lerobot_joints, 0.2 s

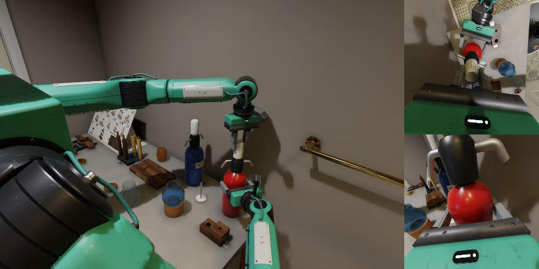R joints 27 35 -41 85 -61 29 -79, 681 -131 144, 53 83 -16, 84 -54 0, 89. L joints 87 -9 -80 50 -99 96 -60, 679 -135 315, 0 0 -100, -88 47 0, 32. Torso joints 667. Base. Camera 58 -484 700, 68 58 -44, 66 -75 3
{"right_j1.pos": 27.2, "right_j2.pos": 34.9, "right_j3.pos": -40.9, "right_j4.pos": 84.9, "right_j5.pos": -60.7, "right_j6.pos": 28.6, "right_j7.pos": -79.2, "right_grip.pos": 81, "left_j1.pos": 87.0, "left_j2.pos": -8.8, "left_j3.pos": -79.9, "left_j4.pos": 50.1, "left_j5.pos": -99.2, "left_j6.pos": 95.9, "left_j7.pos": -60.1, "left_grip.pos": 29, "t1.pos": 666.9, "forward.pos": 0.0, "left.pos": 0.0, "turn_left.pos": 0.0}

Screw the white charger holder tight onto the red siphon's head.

{"right_j1.pos": 26.5, "right_j2.pos": 34.2, "right_j3.pos": -40.2, "right_j4.pos": 84.1, "right_j5.pos": -60.2, "right_j6.pos": 29.3, "right_j7.pos": -80.7, "right_grip.pos": 65, "left_j1.pos": 85.9, "left_j2.pos": -9.0, "left_j3.pos": -78.7, "left_j4.pos": 49.7, "left_j5.pos": -100.5, "left_j6.pos": 96.4, "left_j7.pos": -82.6, "left_grip.pos": 21, "t1.pos": 673.8, "forward.pos": 0.0, "left.pos": 0.0, "turn_left.pos": 0.0}
